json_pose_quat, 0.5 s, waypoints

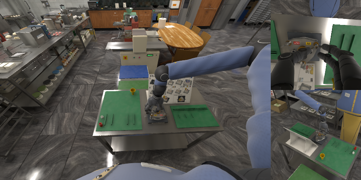R 536 -158 126, -2 3 -100, 0 100 3, 25, tips 0 -26 176, 15 28 178, -15 16 176. Base. Camera 137 -9 808, 68 -2 -73, -3 -100 0
{"arm": {"position": [0.536, -0.158, 0.126], "rotation": [0.009, 0.001, -1.000, -0.017], "gripper": 0.025, "thumb": [0.000, -0.026, 0.176], "index": [0.015, 0.028, 0.178], "middle": [-0.015, 0.016, 0.176]}, "base": [0.000, 0.000, 0.000]}

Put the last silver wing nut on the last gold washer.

{"arm": {"position": [0.535, -0.158, 0.116], "gripper": 0.010, "thumb": [0.000, -0.017, 0.173], "index": [0.015, 0.012, 0.173]}}
